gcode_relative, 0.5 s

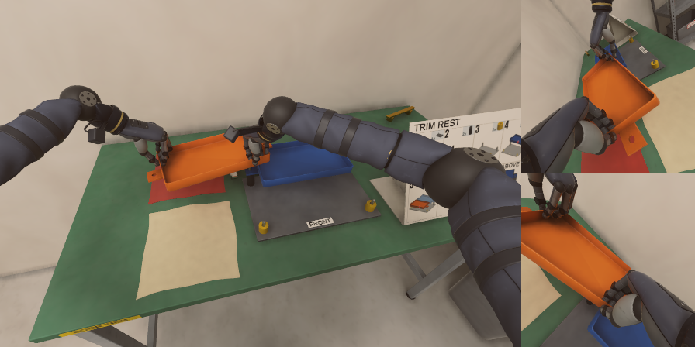R 636 52 166, 0 0 -100, 87 49 0, 0, tips 15 40 124, 21 53 125, 3 53 126, -13 54 121, -28 50 109. L 617 313 165, 0 -1 -100, -48 88 -1, 0, tips 15 -38 124, 22 -51 125, 4 -51 125, -13 -51 122, -28 -49 109. Base. Head 3 45. Camera 134 7 616, 71 4 -71, 5 -100 0

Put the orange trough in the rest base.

T1 G91 G1 X-38.6 Y-94.3 Z-0.4 A0.0 B-0.2 C-3.7 S0.0
T2 G91 G1 X-21.1 Y-93.4 Z-0.5 A0.1 B-0.1 C-3.6 S0.3
